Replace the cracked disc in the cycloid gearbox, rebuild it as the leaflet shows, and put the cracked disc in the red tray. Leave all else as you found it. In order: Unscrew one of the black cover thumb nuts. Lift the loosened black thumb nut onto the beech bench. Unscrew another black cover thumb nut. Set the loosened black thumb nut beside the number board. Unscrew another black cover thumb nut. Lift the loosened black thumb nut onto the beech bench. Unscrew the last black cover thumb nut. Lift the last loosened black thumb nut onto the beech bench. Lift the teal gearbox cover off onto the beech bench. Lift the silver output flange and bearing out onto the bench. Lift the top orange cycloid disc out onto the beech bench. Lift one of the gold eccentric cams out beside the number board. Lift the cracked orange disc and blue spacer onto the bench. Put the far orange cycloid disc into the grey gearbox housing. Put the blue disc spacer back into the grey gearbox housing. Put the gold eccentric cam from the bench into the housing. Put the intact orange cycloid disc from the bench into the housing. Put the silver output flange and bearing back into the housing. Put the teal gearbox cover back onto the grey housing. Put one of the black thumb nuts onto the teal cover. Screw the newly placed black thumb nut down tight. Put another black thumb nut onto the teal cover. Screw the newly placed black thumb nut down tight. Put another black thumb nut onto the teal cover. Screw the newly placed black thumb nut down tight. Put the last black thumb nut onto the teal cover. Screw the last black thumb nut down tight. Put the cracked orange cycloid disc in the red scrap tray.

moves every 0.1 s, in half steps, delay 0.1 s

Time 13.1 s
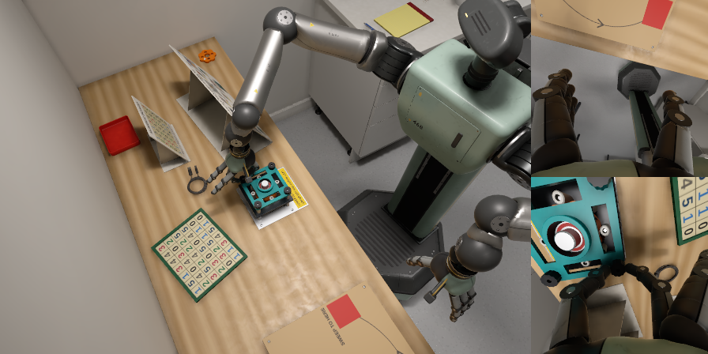C559 R473771419495600499408495462020t500478647i523604628m500515648r477604628e508675483 L595732317500600500440500580126t500576645i523426647m500426647r477426647e669650313

hold
hold
R502500500500452500500
R504500500500406500500e498508504
R504500500498388500500
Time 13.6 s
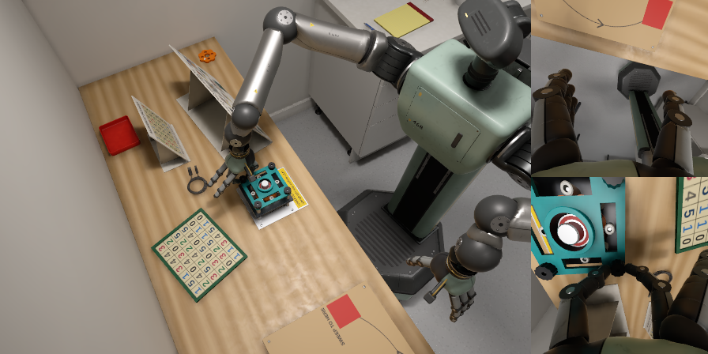C559 R473771419496600498419496441019t500478646i523604628m500515648r477604628e508674483 L595732317500600500440500580126t500576645i523426647m500426647r477426647e669650313

R504500500498386500500
R504498502498384500500e498504496
R504498502500386500500
R504500502500386500500e497506490
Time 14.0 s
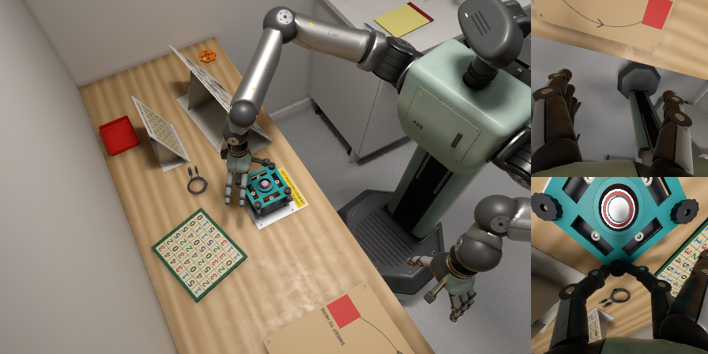C559 R474771419500600495491495401019t500478646i523604628m500515648r477604628e508675484 L595732317500600500440500580126t500576645i523426647m500426647r477426647e669650313

R504498502498388500500
R504498502498386500500e499500486
R504500502500384502500
R504500502500386500500
